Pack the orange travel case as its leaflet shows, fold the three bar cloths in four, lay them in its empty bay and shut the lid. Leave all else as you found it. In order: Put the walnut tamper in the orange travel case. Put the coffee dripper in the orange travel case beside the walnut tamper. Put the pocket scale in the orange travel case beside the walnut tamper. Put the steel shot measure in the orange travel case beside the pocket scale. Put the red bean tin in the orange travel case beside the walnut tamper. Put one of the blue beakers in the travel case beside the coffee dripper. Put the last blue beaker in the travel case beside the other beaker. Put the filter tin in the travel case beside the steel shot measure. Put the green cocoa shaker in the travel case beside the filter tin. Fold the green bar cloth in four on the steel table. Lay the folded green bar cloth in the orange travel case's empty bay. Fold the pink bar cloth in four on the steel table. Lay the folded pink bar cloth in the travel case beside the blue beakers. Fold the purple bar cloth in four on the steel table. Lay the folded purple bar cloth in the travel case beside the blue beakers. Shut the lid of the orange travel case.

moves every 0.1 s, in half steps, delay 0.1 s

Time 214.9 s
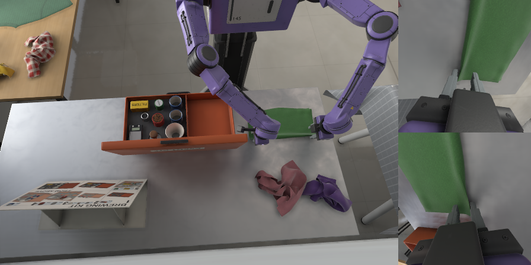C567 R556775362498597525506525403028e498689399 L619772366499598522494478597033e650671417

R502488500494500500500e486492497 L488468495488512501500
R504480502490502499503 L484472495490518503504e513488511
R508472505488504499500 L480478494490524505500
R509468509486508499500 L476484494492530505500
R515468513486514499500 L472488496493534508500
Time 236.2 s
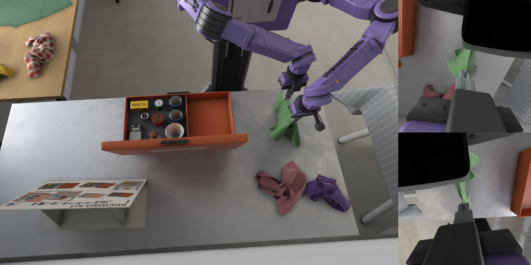C567 R584738391502599488401500484002e506651405 L588738366498599512599500516002e646660416

hold
hold
hold
hold
hold
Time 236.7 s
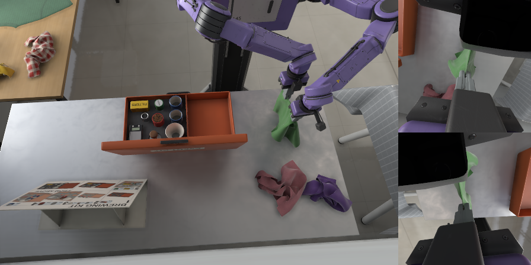C567 R584738391502599488401500484002e506651405 L588738366498599512599500517002e646660416

hold
hold
hold
hold
hold
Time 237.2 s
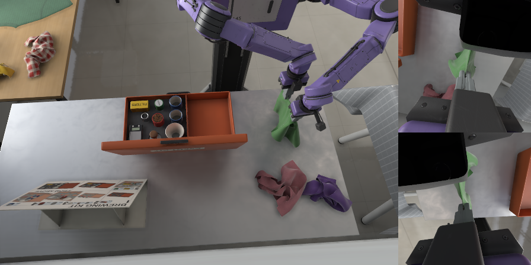C567 R584738391502599488401500484002e506651405 L588738366498599512599500517002e646660416

hold
hold
hold
hold
R500502502
